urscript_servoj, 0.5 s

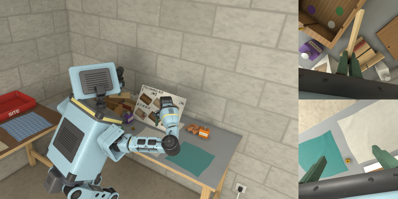R joints 145 66 -81 116 112 -112 55, 411 -329 193, 0 0 -100, 1 100 0, 110. L joints 147 48 -92 97 108 -104 7, 513 266 185, 1 0 -100, 69 72 1, 6. Torso joints 327. Base. Camera -645 -1161 1137, 64 60 -48, 70 -71 6
servoj([2.5322, 1.1476, -1.4158, 2.0204, 1.9580, -1.9521, 0.9675]) # right
rq_move(0) # right
servoj([2.5575, 0.8299, -1.5991, 1.6862, 1.8818, -1.8133, 0.1268]) # left
rq_move(242) # left
set_torso([0.327])
set_base([0.000, 0.000, 0.0000])

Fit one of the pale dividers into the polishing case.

servoj([2.5936, 0.9067, -1.5930, 1.8573, 1.9374, -1.8089, 0.5755]) # left
rq_move(255) # left
